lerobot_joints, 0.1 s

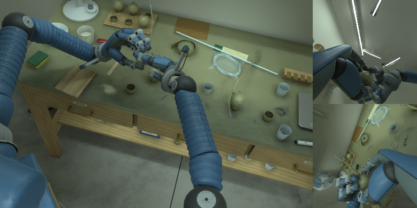R joints 94 -9 84 60 118 31 -82, 662 478 295, -37 91 -16, 70 17 -70, 61, tips 26 28 198, 42 114 200, 11 115 200, -19 69 90. L joints 106 62 21 77 -104 99 59, 653 491 297, 38 -92 6, -32 -18 -93, 60, tips 26 -28 198, 42 -114 199, 11 -115 200, -19 -68 90. Torso joints 327. Camera 180 -322 1246, 34 48 -80, 86 -50 7
{"right_j1.pos": 93.9, "right_j2.pos": -8.7, "right_j3.pos": 84.4, "right_j4.pos": 60.2, "right_j5.pos": 117.5, "right_j6.pos": 31.5, "right_j7.pos": -82.3, "right_grip.pos": 40, "right_thumb_x.pos": 26.2, "right_thumb_y.pos": 27.9, "right_thumb_z.pos": 197.8, "right_index_x.pos": 41.6, "right_index_y.pos": 114.1, "right_index_z.pos": 199.6, "right_middle_x.pos": 10.8, "right_middle_y.pos": 114.8, "right_middle_z.pos": 199.6, "right_ring_x.pos": -19.3, "right_ring_y.pos": 69.0, "right_ring_z.pos": 90.3, "left_j1.pos": 106.4, "left_j2.pos": 62.5, "left_j3.pos": 21.2, "left_j4.pos": 77.4, "left_j5.pos": -103.9, "left_j6.pos": 99.2, "left_j7.pos": 59.2, "left_grip.pos": 39, "left_thumb_x.pos": 26.4, "left_thumb_y.pos": -28.3, "left_thumb_z.pos": 198.2, "left_index_x.pos": 41.5, "left_index_y.pos": -113.7, "left_index_z.pos": 199.4, "left_middle_x.pos": 11.0, "left_middle_y.pos": -114.7, "left_middle_z.pos": 199.6, "left_ring_x.pos": -19.1, "left_ring_y.pos": -68.0, "left_ring_z.pos": 90.2, "t1.pos": 327.3}

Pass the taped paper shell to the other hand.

{"right_j1.pos": 93.8, "right_j2.pos": -6.7, "right_j3.pos": 84.8, "right_j4.pos": 61.5, "right_j5.pos": 117.5, "right_j6.pos": 31.9, "right_j7.pos": -83.2, "right_grip.pos": 42, "right_thumb_x.pos": 26.2, "right_thumb_y.pos": 25.8, "right_thumb_z.pos": 197.9, "right_index_x.pos": 41.6, "right_index_y.pos": 117.1, "right_index_z.pos": 199.6, "right_middle_x.pos": 10.8, "right_middle_y.pos": 117.8, "right_middle_z.pos": 199.6, "right_ring_x.pos": -19.3, "right_ring_y.pos": 69.1, "right_ring_z.pos": 90.4, "left_j1.pos": 106.4, "left_j2.pos": 62.5, "left_j3.pos": 21.2, "left_j4.pos": 77.3, "left_j5.pos": -103.9, "left_j6.pos": 99.2, "left_j7.pos": 59.2, "left_grip.pos": 29, "left_thumb_x.pos": 27.4, "left_thumb_y.pos": -39.8, "left_thumb_z.pos": 196.4, "left_index_x.pos": 40.9, "left_index_y.pos": -108.5, "left_index_z.pos": 198.5, "left_middle_x.pos": 10.9, "left_middle_y.pos": -109.6, "left_middle_z.pos": 198.0, "left_ring_x.pos": -18.6, "left_ring_y.pos": -67.3, "left_ring_z.pos": 90.8, "t1.pos": 327.3}
